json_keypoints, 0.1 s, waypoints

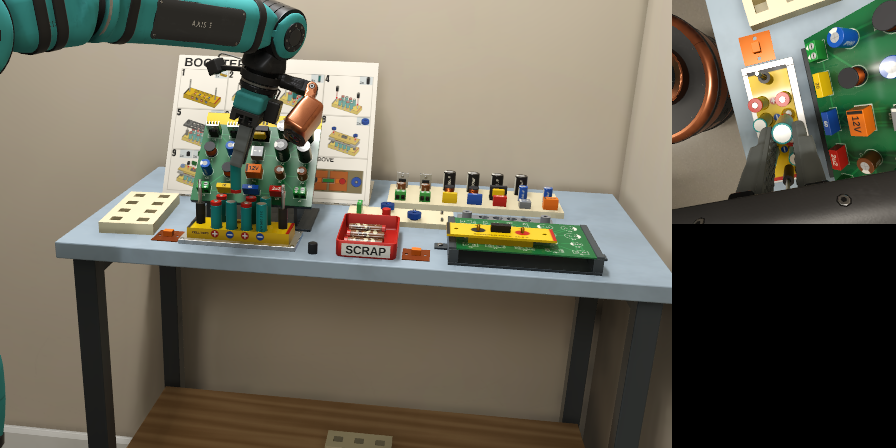R 583 -239 991, 0 27 -96, 100 -2 0, 17. Camera -696 -525 1312, 94 9 -32, 10 -99 3
{"arm": {"points": [582.3, -270.9, 1106.7, 564.5, -238.5, 991.1, 601.1, -239.3, 991.0]}}

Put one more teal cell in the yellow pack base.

{"arm": {"points": [582.7, -270.0, 1071.9, 573.2, -237.7, 956.3, 593.2, -238.1, 956.2]}}
